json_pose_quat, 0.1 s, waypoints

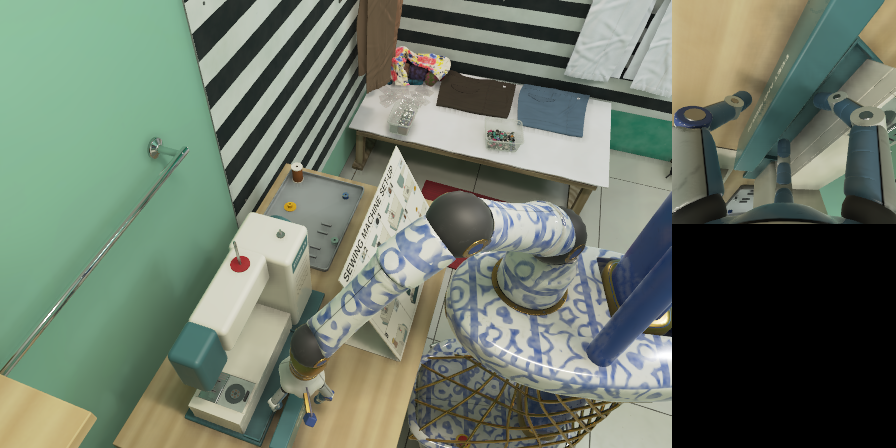R 533 257 64, 18 -5 -98, 96 -19 19, 77, tips 0 -49 147, 40 23 147, -39 22 147. Base. Camera 391 650 1102, 9 -63 -77, -99 -13 -1
{"arm": {"position": [0.533, 0.257, 0.064], "rotation": [0.079, 0.768, 0.633, 0.055], "gripper": 0.077, "thumb": [0.000, -0.049, 0.147], "index": [0.040, 0.023, 0.147], "middle": [-0.039, 0.022, 0.147]}, "base": [0.000, 0.000, 0.000]}

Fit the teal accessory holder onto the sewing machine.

{"arm": {"rotation": [0.080, 0.766, 0.635, 0.057], "gripper": 0.041, "thumb": [0.000, -0.029, 0.147], "index": [0.023, 0.013, 0.147], "middle": [-0.023, 0.014, 0.147]}}
